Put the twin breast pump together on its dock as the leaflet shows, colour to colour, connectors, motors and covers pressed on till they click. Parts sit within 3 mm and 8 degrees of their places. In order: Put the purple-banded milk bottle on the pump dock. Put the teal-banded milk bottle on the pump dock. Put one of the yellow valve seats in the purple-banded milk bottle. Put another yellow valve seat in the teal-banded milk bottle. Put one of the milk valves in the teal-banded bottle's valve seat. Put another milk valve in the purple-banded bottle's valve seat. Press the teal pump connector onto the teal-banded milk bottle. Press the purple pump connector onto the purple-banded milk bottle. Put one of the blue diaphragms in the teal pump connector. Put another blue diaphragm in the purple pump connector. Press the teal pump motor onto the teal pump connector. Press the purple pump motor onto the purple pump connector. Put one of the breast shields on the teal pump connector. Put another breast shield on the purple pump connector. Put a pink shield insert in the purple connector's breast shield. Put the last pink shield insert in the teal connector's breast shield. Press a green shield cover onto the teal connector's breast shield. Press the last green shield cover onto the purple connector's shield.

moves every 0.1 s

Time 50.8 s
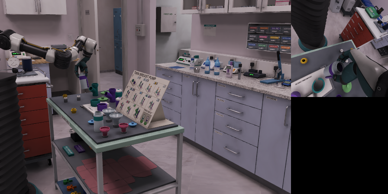C515 R387595744517597481411523539043t515516624i524575625m506575625r490542556l478541551e372556680

B488516417
B488516419
B489515423
B489514426
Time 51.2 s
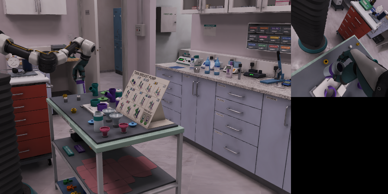C515 R390595707512597478422523559043t515516624i524575625m506575625r490542556l478541551e360556648

B490513432
B491512438
B492510447
B493509455
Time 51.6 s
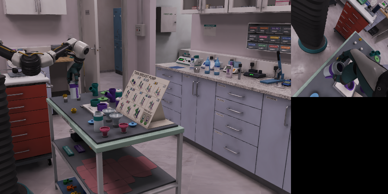C515 R386595680508597476433523571043t515516624i524575625m506575625r490542556l478541551e346556626

B495507464
B496505473
B497503483
B499502492
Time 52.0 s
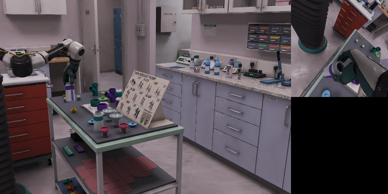C515 R384595669506597475439523575043t515516624i524575625m506575625r490542556l478541551e338556616

hold
hold
hold
hold
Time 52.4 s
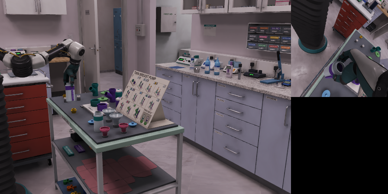C515 R384595670506597475439523575043t515516624i524575625m506575625r490542556l478541551e338556616

hold
R502499502500504499500
R506501505500508498500
R510503507500512497500
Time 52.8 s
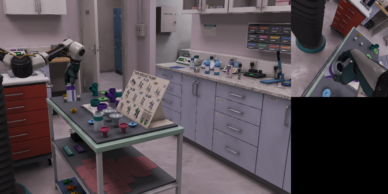C515 R386595671506597475444524580043t515516624i524575625m506575625r490542556l478541551e338557617

R512505509500514497500
R515505510500517497500
R516505511500518496500
R517505511500519496500t504530492r500501499
